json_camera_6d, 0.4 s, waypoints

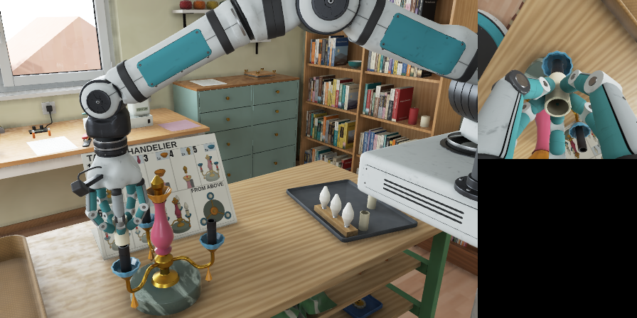R -235 128 777, 0 94 34, -33 -32 89, 22, tips 0 -18 146, 18 -6 146, 11 16 146, -11 15 146, -18 -6 145. Base. Camera 628, -1 -94 -34
{"arm": {"position": [-0.235, 0.128, 0.777], "rotation": [-0.945, 0.115, -0.306, -0.327, -0.321, 0.889], "gripper": 0.022, "thumb": [0.000, -0.018, 0.146], "index": [0.018, -0.006, 0.146], "middle": [0.011, 0.016, 0.146], "ring": [-0.011, 0.015, 0.146], "little": [-0.018, -0.006, 0.145]}, "base": [0.000, 0.000, 0.000]}

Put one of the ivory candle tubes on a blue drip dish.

{"arm": {"position": [-0.235, 0.135, 0.781], "rotation": [-0.945, 0.115, -0.306, -0.327, -0.321, 0.889], "gripper": 0.007, "thumb": [0.000, -0.003, 0.137], "index": [0.000, 0.001, 0.135], "middle": [0.001, -0.002, 0.134], "ring": [0.000, -0.004, 0.132], "little": [0.000, 0.003, 0.134]}, "base": [0.000, 0.000, 0.000]}
